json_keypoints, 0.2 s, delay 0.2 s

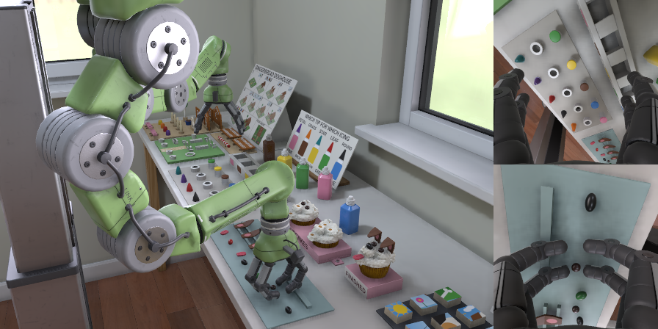R 322 -121 2, 1 -7 -100, -99 -17 0, 17, tips 18 -17 130, 18 16 130, -18 17 131, -18 -16 131. L 415 539 167, 0 0 -100, 86 -50 0, 126, tips 18 74 147, 18 -74 147, -18 -74 147, -18 74 147. Base. Camera -33 -890 639, 33 87 -37, 93 -36 -2
{"right": {"points": [321.1, -112.3, 121.9, 340.3, -117.8, 2.1, 303.9, -124.1, 2.3], "thumb": [18.1, -16.6, 130.2], "index": [18.4, 16.4, 130.3], "middle": [-18.4, 16.7, 130.6], "ring": [-18.4, -16.0, 130.5]}, "left": {"points": [415.0, 539.5, 286.9, 478.2, 502.5, 167.0, 352.1, 576.2, 166.8], "thumb": [18.4, 74.0, 146.6], "index": [18.4, -74.1, 146.5], "middle": [-18.4, -74.1, 146.5], "ring": [-18.4, 74.1, 146.5]}, "base": [0.0, 0.0, 0.000]}

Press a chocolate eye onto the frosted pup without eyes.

{"right": {"points": [319.9, -112.8, 117.2, 333.5, -119.1, -2.5, 310.5, -123.0, -2.6], "thumb": [18.1, -9.9, 130.2], "index": [18.4, 8.7, 130.3], "middle": [-18.4, 8.7, 130.7], "ring": [-18.4, -8.9, 130.6]}, "left": {"points": [414.8, 539.5, 287.0, 478.1, 502.6, 167.2, 351.9, 576.2, 166.9]}, "base": [-0.2, -0.2, 0.000]}
